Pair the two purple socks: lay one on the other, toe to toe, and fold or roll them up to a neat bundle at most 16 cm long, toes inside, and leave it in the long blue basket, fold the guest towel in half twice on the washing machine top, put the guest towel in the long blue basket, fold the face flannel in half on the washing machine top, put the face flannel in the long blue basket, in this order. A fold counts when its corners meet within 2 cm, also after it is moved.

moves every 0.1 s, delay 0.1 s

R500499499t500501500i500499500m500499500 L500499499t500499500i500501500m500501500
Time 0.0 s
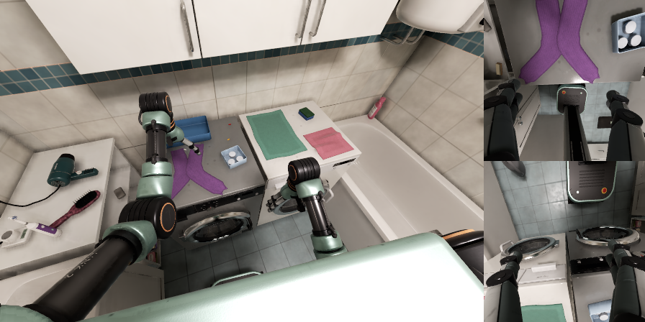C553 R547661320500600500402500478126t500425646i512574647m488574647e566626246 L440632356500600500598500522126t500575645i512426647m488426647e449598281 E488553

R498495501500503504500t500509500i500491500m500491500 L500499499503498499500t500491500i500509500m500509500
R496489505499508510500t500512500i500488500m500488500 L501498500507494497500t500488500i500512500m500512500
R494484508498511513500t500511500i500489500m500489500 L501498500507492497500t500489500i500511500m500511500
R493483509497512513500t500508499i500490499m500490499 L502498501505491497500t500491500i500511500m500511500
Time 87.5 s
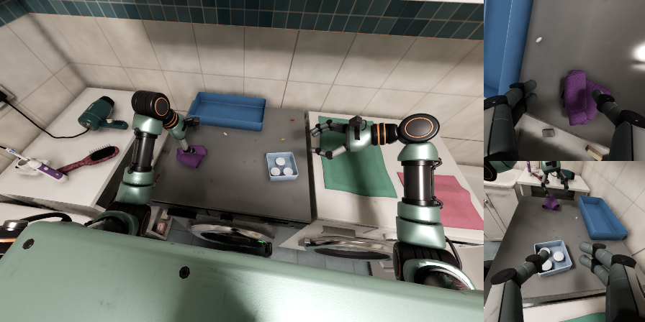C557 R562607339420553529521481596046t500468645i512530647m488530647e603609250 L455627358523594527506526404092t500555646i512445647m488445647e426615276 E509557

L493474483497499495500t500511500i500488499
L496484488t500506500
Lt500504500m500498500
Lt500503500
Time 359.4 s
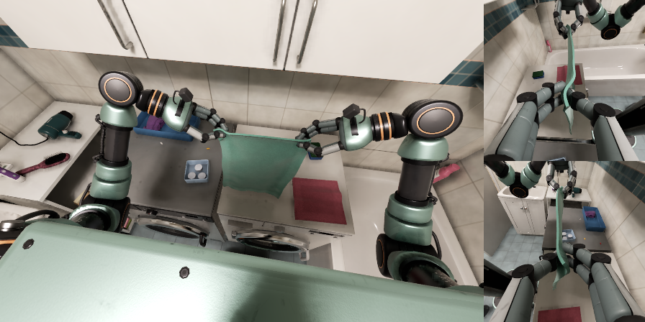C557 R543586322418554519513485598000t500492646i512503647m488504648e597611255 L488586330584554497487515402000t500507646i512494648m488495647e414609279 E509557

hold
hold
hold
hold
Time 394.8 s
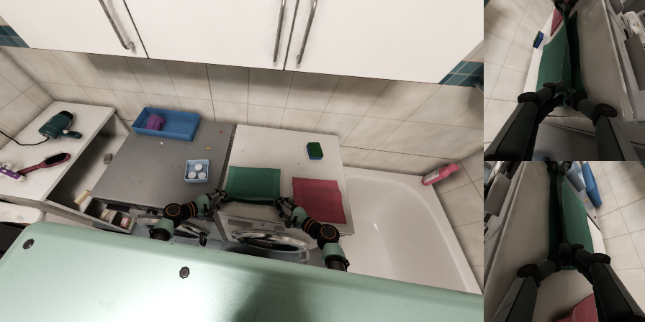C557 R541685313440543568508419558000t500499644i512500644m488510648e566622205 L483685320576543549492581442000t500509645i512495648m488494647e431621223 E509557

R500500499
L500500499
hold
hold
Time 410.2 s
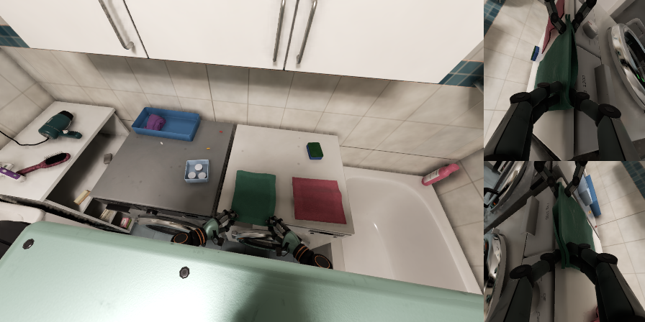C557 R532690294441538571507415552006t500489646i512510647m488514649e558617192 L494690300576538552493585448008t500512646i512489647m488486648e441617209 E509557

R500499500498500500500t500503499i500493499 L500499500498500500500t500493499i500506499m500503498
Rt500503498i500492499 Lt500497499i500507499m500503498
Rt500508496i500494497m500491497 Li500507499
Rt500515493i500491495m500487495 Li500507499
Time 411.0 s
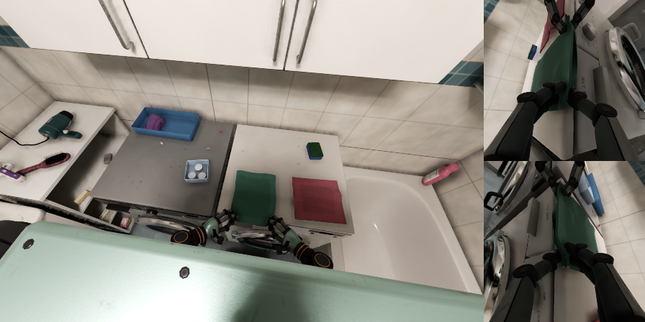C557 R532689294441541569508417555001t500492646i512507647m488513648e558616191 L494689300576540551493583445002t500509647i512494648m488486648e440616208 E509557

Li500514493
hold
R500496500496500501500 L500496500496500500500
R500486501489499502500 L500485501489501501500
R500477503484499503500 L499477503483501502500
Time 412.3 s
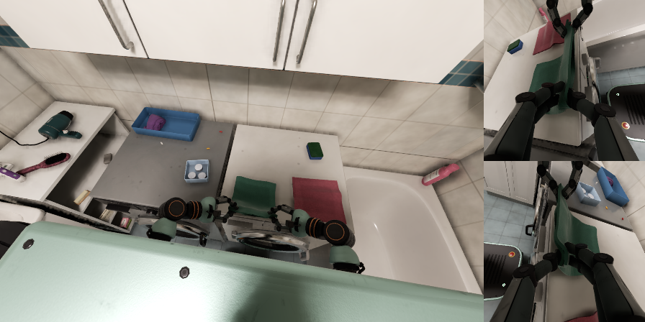C557 R533664296432562538513459590000t500492646i512507647m488510647e564618195 L494664301576562519489541410000t500508646i512494647m488489647e436618213 E509557

R501462501482499506500 L500462501481502499500
R500462499482499506500 L499462499481501498500
R499462495482499507500 L498462495480501499500
R498464489482499506500 L498464489481501499500
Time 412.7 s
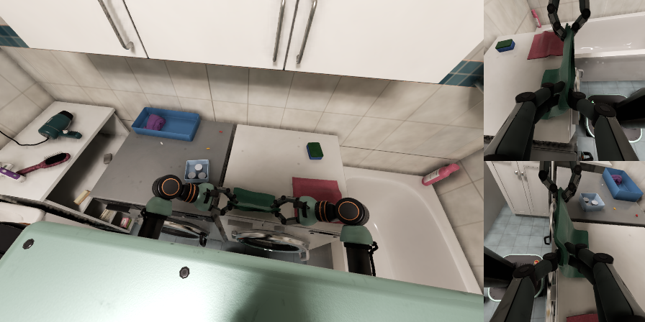C557 R533648296426564520514485598000t500492646i512507647m488510647e570622206 L494648301577563500488515402000t500508646i512494647m488489647e433622224 E509557

R498467484483499505500 L498466484482501500500
R498470480484499505500 L497470480483501500500
R497474478484500505500 L497474477483500500500
R497487481486500503500 L497487480486500500500
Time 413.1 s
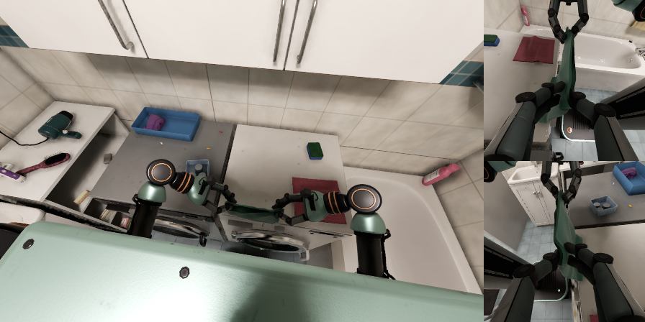C557 R532634290421561504513512598000t500492646i512507647m488509647e576622212 L493634295577561482487488402000t500508646i512494647m488490647e429623232 E509557

R498508488 L498507488493500500500
R499523494497499501500 L499523495497501500500
R499528498499500500500 L500529498499501500500
R500528503500500499500 L501529503500500501500
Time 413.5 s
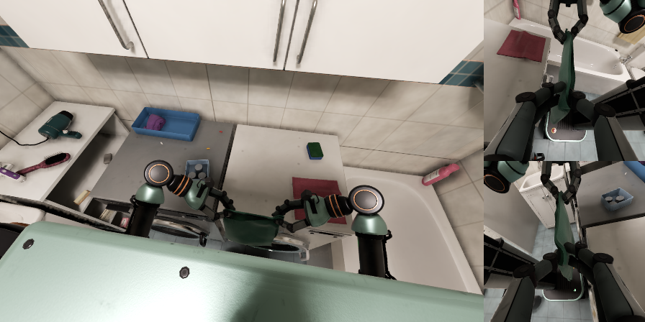C557 R531635284420560495513525596000t500492646i512507647m488509647e575622211 L492635290576559475487476404000t500508646i512494647m488490647e429622231 E509557

R502526511 L502526511501500502500
R503523520501499498500 L503523520502501502500
R504519527501499496500 L504518527502501503500
R504516531501499496500 L505516531502500503500
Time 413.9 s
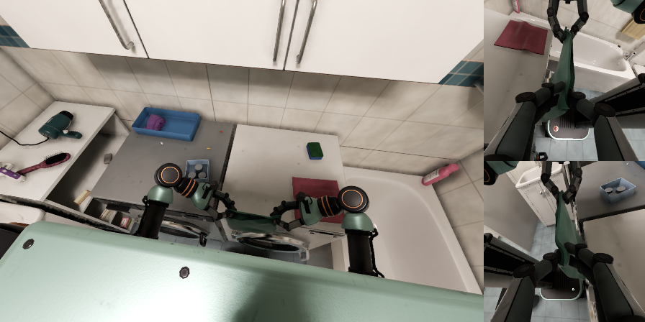C557 R532646289421561495513524596000t500492646i512506647m488509647e571623214 L493646294575561474487476404000t500508646i512494647m488490647e434623233 E509557

R504514531502500496500 L505514532503500503500
R504513530502500496500 L504513530503501503500
R505513530502500496500 L504512529503501503500
R505512531502500497500 L504512530503500503500
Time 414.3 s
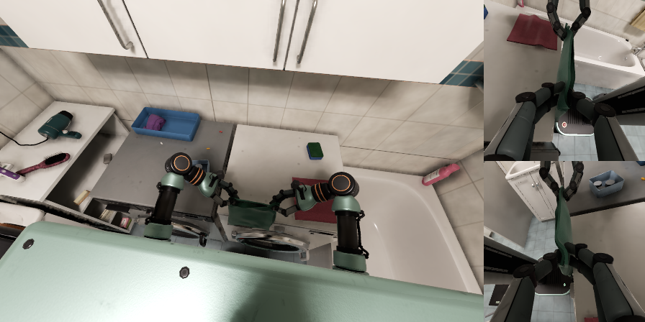C557 R533653302425565495513522597000t500492646i512506647m488509647e567625226 L495653308572565476487479403000t500508646i512494647m488490647e440625244 E509557

R505511532503500497500 L505511533504500502500
R505510532503500497500 L505510533504500502500
R504509533504500497500 L505509533504500502500
R504507533504500497500 L504508533505500501500
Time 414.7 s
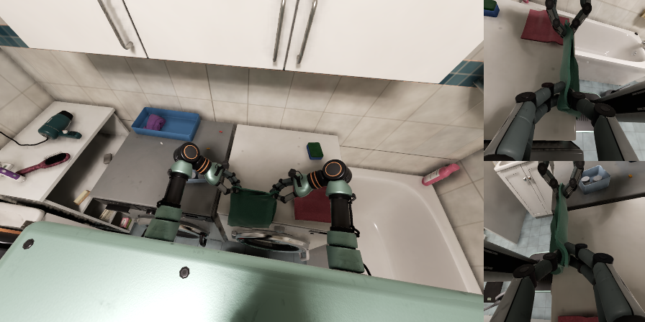C557 R535658316427569497513518597000t500492646i512507647m488509647e567624239 L496658322570568478486482402000t500508646i512494647m488490647e444624256 E509557

R505506533504500498500 L504506533505500501500
R505506533504500498500 L504506533505500501500
R505506533505500497500 L505506533505500501500
R505506533505500497500 L505506533505500501500
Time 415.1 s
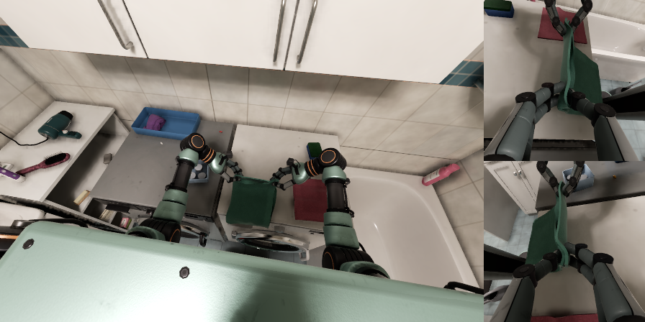C557 R537662331429571501513512598000t500492646i512507647m488509647e567621251 L498662336568571482486488402000t500508646i512494647m488490647e447621268 E509557

R505506532505500498500 L505506532505500501500
R504505526504500498500 L503504526504500501500
R502502513 L501502513
L500499502
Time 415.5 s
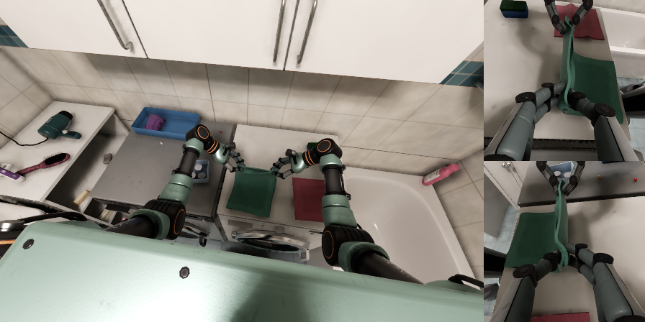C557 R539665344431573505513506599000t500492646i512507647m488509647e568616262 L500665350568572486486494401000t500508646i512494647m488490647e450616279 E509557

L500498497501499500500
hold
hold
hold
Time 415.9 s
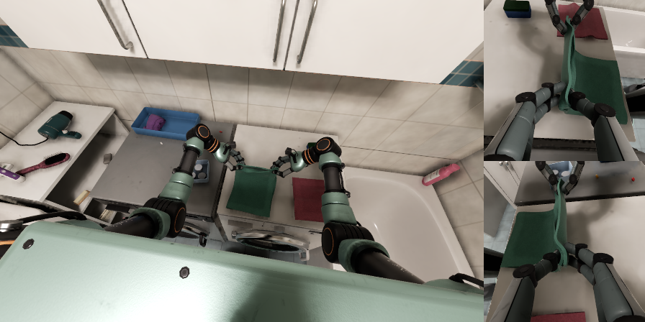C557 R539665345432573506513505599000t500492646i512507647m488509647e568616263 L500665351567573487487495401000t500508646i512494647m488490647e450616279 E509557

R497500487507500499500 L496500488507500499500
R493499472515500498500 L493500475515500498500
R490499462518500497500 L491499466518500498500
R491498463518500497500 L491498466518500497500
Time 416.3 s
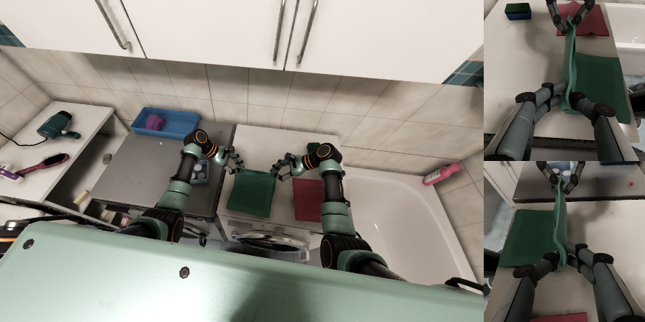C557 R538666339433573513513495599000t500492646i512507647m488509647e566620251 L499666345568573495487505401000t500507646i512494647m488490647e448620268 E509557

R492502467518500498500 L492502469518500497500
R493506471518500498500 L492506473518500497500
R493509473518500498500 L493509475518500498500
R493510473518500498500 L493511474518501498500
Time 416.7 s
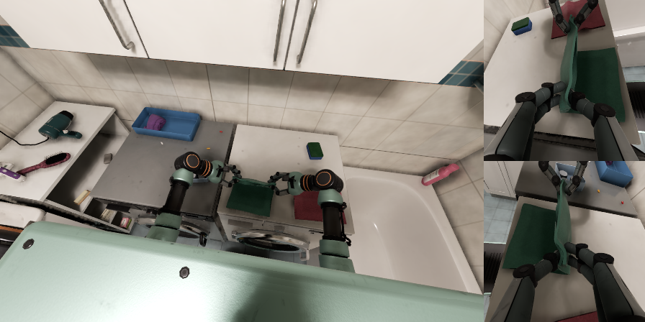C557 R535666327436569532513468594000t500492646i512507647m488509647e561625230 L496666334571569514488532406000t500507646i512494647m488490647e443625248 E509557

R493512472518499498500 L494512472518501497500
R494513473517499497500 L494513473517500497500
R494516475518500497500 L494516476517500497500
R495519479518500498500 L495518479518500497500
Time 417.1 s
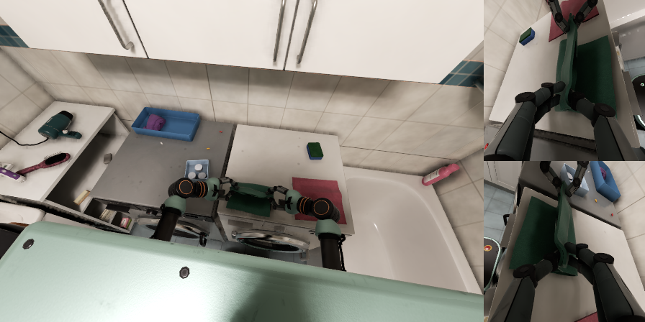C557 R532671316438561549511445583000t500493646i512508648m488509647e557623210 L494671324573561531489556418000t500507646i512494647m488490647e439623228 E509557

R496520483517500498500 L496520483517500498500
R498520485516500498500 L497521485516500498500
R499519488514500498500 L498519489514500498500
R499517491512500498500 L498517491512499499500
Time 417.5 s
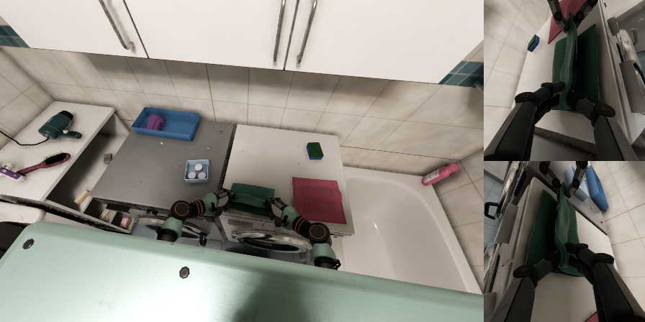C557 R530679309439548563509426566000t500493646i512508648m488509647e555620200 L492679317575548544491574434000t500507646i512493647m488490647e437620218 E509557

R500509496 L499509495507500500500
R500503498502500499500t500517491
hold
L500500500500500500500
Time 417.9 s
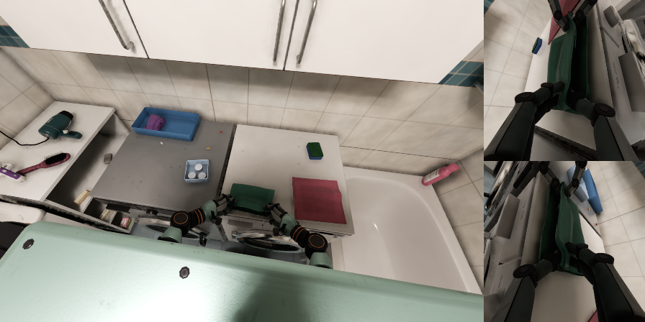C557 R530684307440542568508419558000t500493646i512508648m488509647e555620199 L491684314576542550492581442000t500507646i512493647m488490647e438620217 E509557

hold
hold
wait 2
R500498501t500514493i500487494m500489495 L500498501t500486493i500512494m500511495
R500496502t500503496i500497496m500498497 L500497501t500498496i500502497m500502497
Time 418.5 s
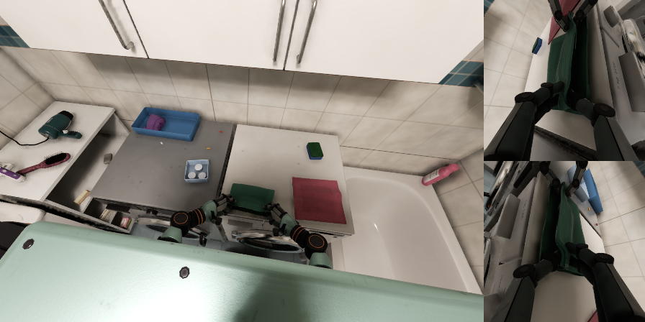C557 R530684307441543568508419558000t500493646i512508648m488509647e555620199 L492684315576542550492581442000t500507646i512493647m488490647e438620217 E509557

R501496502t500490499i500509498m500508499 L500496502t500511499i500490499m500493499
R501496502t500485500i500513499m500511500 L500496502t500515500i500486500m500490500
R501496502t500484501i500514500m500512501 L500496502t500516501i500484501m500489501
R500496501t500491501i500509501 L500496501t500511501i500491501m500493501
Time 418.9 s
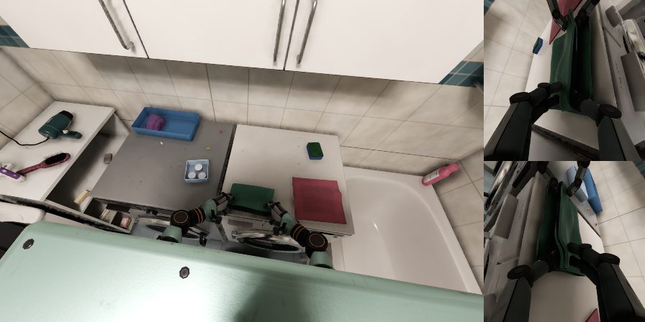C557 R530683308441543568508419558011t500486645i512514646m488515646e555620199 L492683315576542550492581442011t500514644i512487646m488485646e438620217 E509557

R500497500t500497500i500503500m500503500 Li500497500m500497500
R500498499 L499499499
R504498493t500501500i500499500m500499500 L494498495
R509498487 L488497490
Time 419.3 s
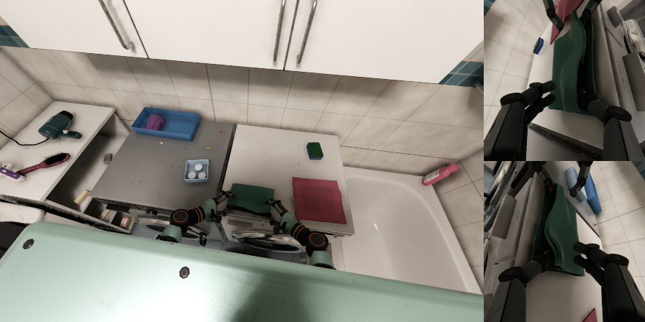C557 R530682308440543568508419558027t500477645i512522646m488522647e555620199 L491682316576542550492581442029t500524645i512478647m488479647e437620217 E509557

R511497484 L485497487t500499500
R511495484 L486495487t500498500
R510486487 L488486491
R507478493499500500500t500496500i500504500m500504500 L492478496499500500500t500504500i500495500m500494500
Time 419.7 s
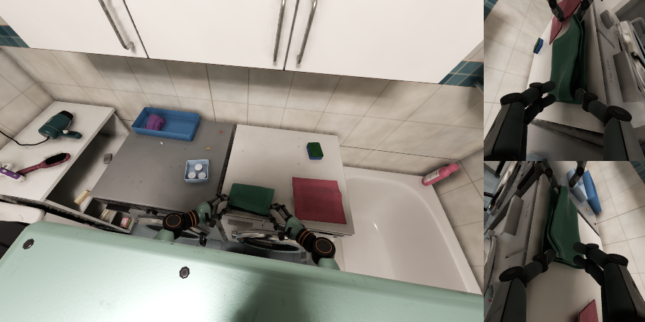C557 R534681302441543568508419558026t500478645i512521646m488521647e559618194 L486681311576542550492581442028t500524645i512478647m488479646e432618213 E509557

R503477500493500501500t500493500i500507500m500507500 L497477501493500501500t500506500i500494500m500493500
R500481506487500502500 L501481505487500502500i500494500m500494500
R498488510484500502500 L504488507484500503500
R497494511482500502500 L505494507482499503500
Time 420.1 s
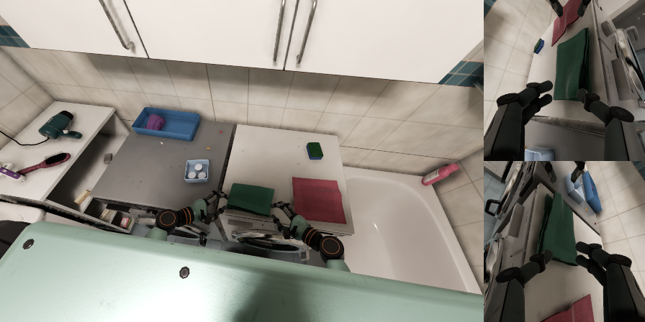C557 R536672302440548564509425565036t500473646i512526647m488526647e562616191 L484672311575548545491575435038t500528645i512474647m488473647e427616212 E509557

R498497510481501502500 L505497507481499503500
R498498509481501502500 L505498507482500503500
R497497509482500502500 L505498506482500503500
R497498509482500502500 L505498506482500503500
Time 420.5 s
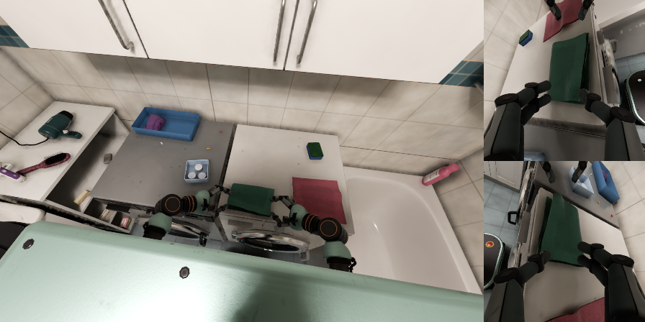C557 R535671305439562549511445583040t500471645i512528647m488528647e560620199 L486671313572562531488555417040t500529645i512472647m488472647e430619218 E509557

R498498509481500502500 L505497506481500503500
R498498509481501502500 L505498507481499503500
R498498509481501502500 L505498507482499504500
R498497508483500502500 L505498505484500503500
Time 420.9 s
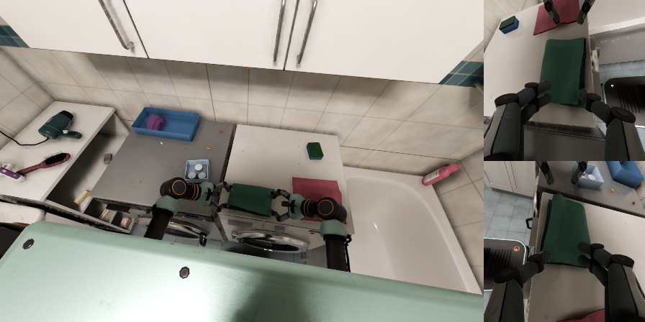C557 R534670309437572531513470595040t500471645i512528647m488528647e559623212 L488670316569571513487530405040t500529645i512472647m488472647e434623230 E509557

R498497505490500501500 L503497503489500502500
hold
hold
hold
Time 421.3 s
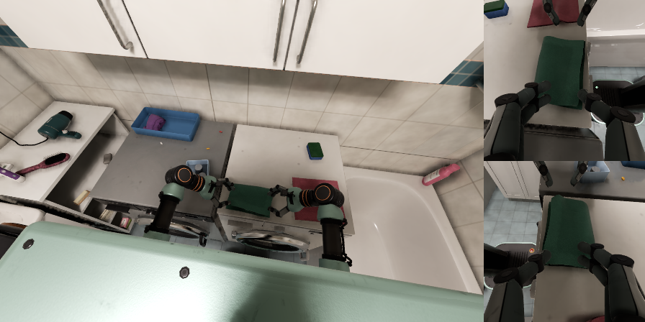C557 R533670311436575519514486598040t500471645i512528647m488528647e558624220 L489670317567574502487514402040t500529645i512472647m488472647e438624237 E509557

hold
hold
R494514504499502497500 L507514508500502503500
R489527507498504494500 L513527514500503506500
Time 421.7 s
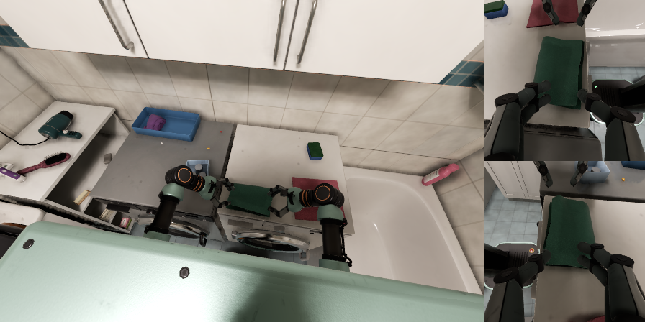C557 R533670311436575520514486598040t500471645i512528647m488528647e559625221 L489670317567574502487514402040t500529645i512472647m488472647e438624238 E509557

R490529506498504495500 L512528512500502505500
R495523503 L506523505501501503500
R499519499 L502518500
R500515496 L500515497
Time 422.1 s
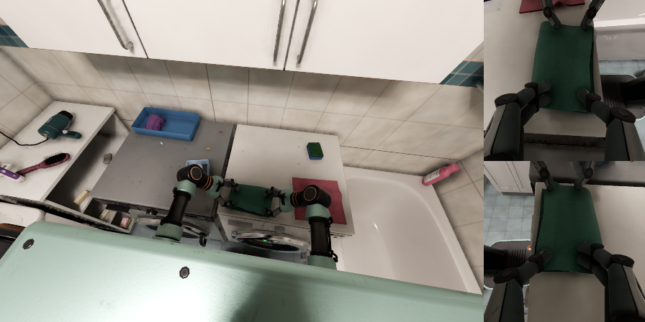C557 R530681313442579520517487598040t500471645i512528647m488528647e552624223 L493681321562578500483513402040t500529645i512472647m488472647e445625243 E509557

R499509491500499499500 L498509489500499500500
R498504484500497499500 L497504480500497501500
R498503479499496500500 L496502474500496501500m500502500
R498503477499496500500t500497501 L496502472499496500500t500503501m500503500
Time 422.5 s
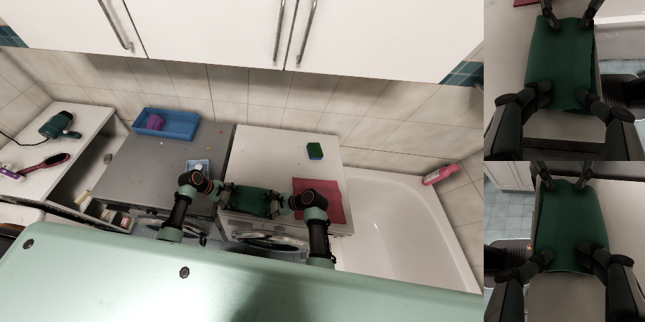C557 R529685311442579520515486598038t500473645i512528647m488530647e552624222 L493685318562579501485514402039t500527645i512472647m488470647e445625240 E509557

R498503477499496500500t500496501m500497500 L496502472499496500500m500504500
R497501479499496500500t500495501 L496500475
R498491486m500496499 L497491483500498501500t500504502m500505500
R499480494t500495501 L499480493t500503501
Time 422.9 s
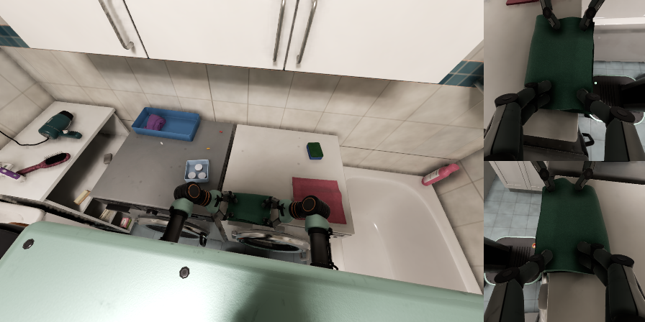C557 R528685303440579517510487599039t500473645i512528647m488530647e552623216 L491685308562579504490514401040t500528645i512472647m488470647e444623229 E509557

R500474498t500498501m500497500 L500474499t500501500
R500474499500500500500t500501500m500500501 L500474500t500499499m500500499
R500483499 L500483499t500498499m500498500
Rt500502499m500501500
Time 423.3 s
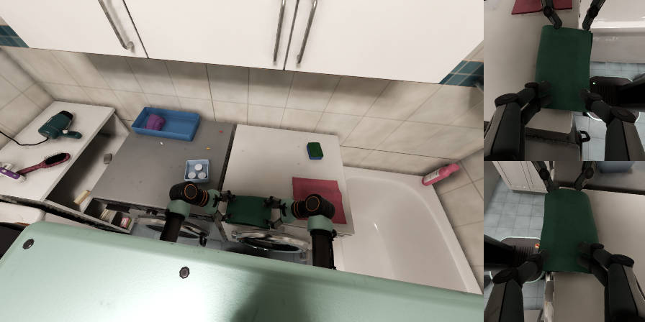C557 R528676301441579516509487599041t500469646i512528647m488527647e549623214 L491676306561579505491513401040t500531646i512472647m488474647e444623225 E509557

hold
Rt500501500
hold
R500499497501500500500t500497500i500503500m500504500 L500499497501500499500t500503500i500497500m500497500
R498499486508500500500 L498499486507501498500
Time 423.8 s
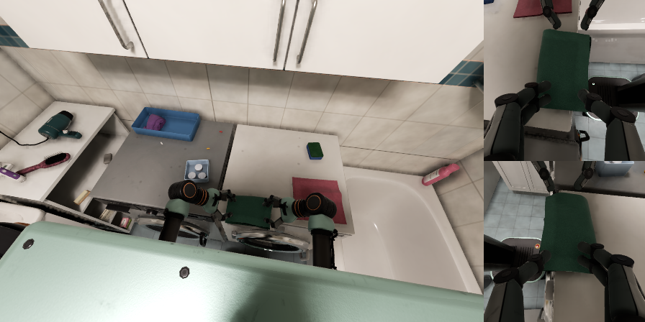C557 R528674301441579516509487599040t500471646i512528647m488528647e549623214 L491674306561579505491513401040t500529645i512472647m488472647e445623225 E509557

R496500473515501500500m500503500 L496499473514502497500
R495499465518501500500 L495499466518502497500
R495498465518501500500 L494499465518502497500
R496500469518501499500 L495500469518502497500
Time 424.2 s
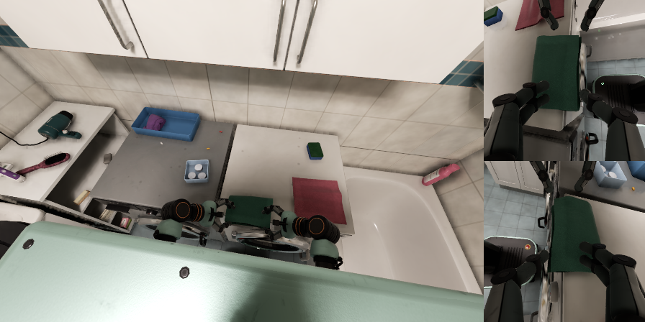C557 R527674291441574532510467594046t500468645i512531647m488531647e547618198 L490674296564574519489533406045t500532645i512469647m488470647e442618210 E509557

R496503474518501499500 L497503475518502496500
R497507480518501499500 L498507480518501497500
R498510484518500498500 L498510484518501497500
R499514491519500498500 L499513490518501497500
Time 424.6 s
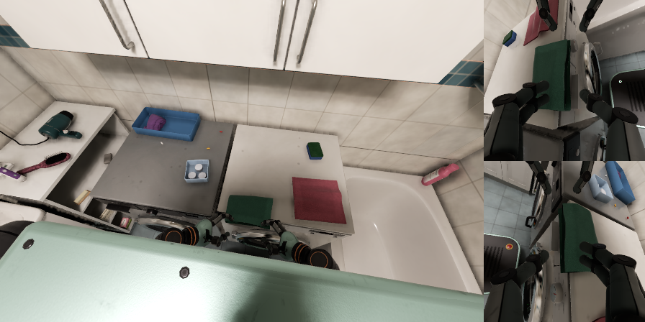C557 R525675281442563552511443582046t500468645i512531647m488531647e545608181 L488675286568564536489557419046t500532645i512469647m488469647e439608195 E509557

R500517496519500498500 L499517496518500497500
R500519499518500497500 L500519499518500498500
R500519501518500497500 L500520501518500498500
R500519502518500497500 L501520502518500498500
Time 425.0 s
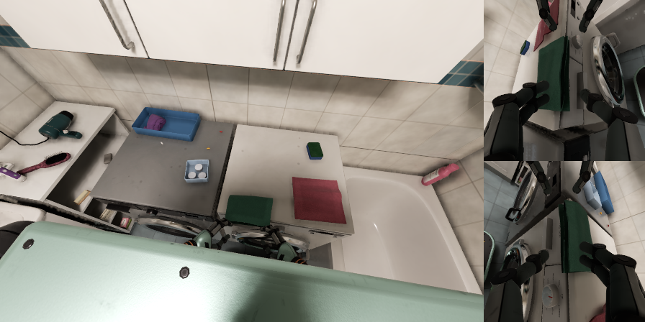C557 R525682280444549567508423564046t500468645i512531647m488531647e547606178 L488682285571550550491577436046t500532645i512469647m488469647e438605192 E509557

R500520501518500497500 L500520502518500498500
R500519501518500497500 L501519501518500498500
R501518502517500497500 L500517502517500498500
R502510502511500498500 L500510502511500499500
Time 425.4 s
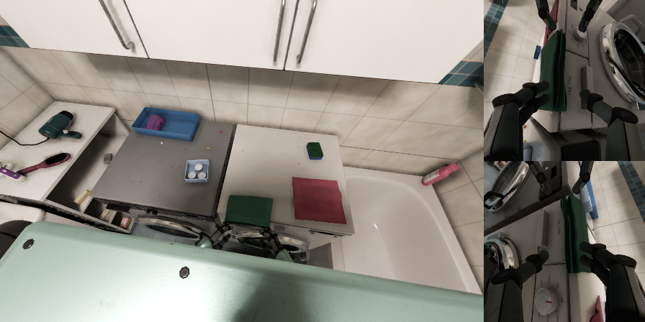C557 R525691280446532578505409541046t500468645i512531647m488531647e550610183 L488691285572533562494591458046t500532645i512469647m488469647e439610198 E509557

R501503501
hold
L500499500
R500498502t500496500i500504500m500504500 L500499502501500500500t500504500i500496500m500496500
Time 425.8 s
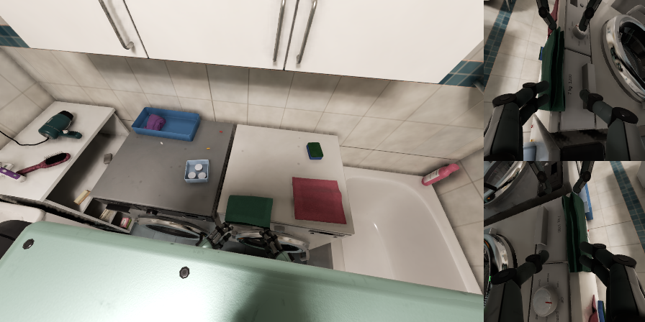C557 R525693280446528580504407535046t500468645i512531647m488531647e552613186 L488692285572528563495593464046t500532645i512469647m488469647e439613201 E509557

R502497511503498501500 L501497511503503498500
R505496520506496501500 L502495520506506497500m500496500
R506497525506496501500 L503497525505505497500
R505497526 L504498527503503498500
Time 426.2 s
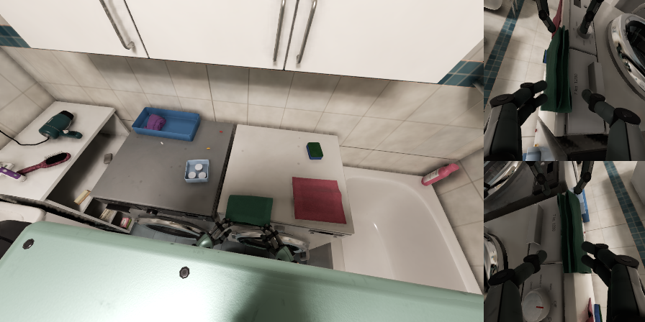C557 R527691286443523579504405530053t500464645i512534647m488534647e553615190 L489691291576522561496595470053t500536645i512466647m488466647e438615206 E509557

R504498525501499500500 L504499526
R503499522t500504500i500496500m500496500 L503499523t500496500i500504500m500504500
R502500512t500505500i500495500m500495500 L502499513t500495500i500505500m500505500
R501499503m500495500 Lm500505500
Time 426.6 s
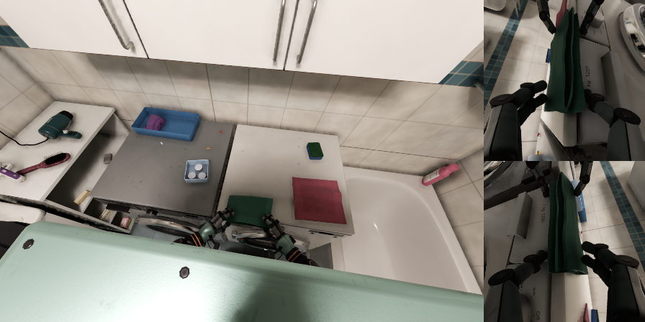C557 R528691295442521579504404528050t500465645i512533647m488533647e555619197 L490691301577520560497596472050t500534645i512467647m488467647e438619214 E509557

Rt500505500i500495500m500495500 L500498499t500495500i500505500m500505500
R500499498t500505500i500495500m500495500 Lt500495500i500505500m500505500
Rt500505500i500495500m500495500 Lt500495500i500505500m500505500
R500498499t500505500i500495500m500495500 L500499499t500495500i500505500m500505500
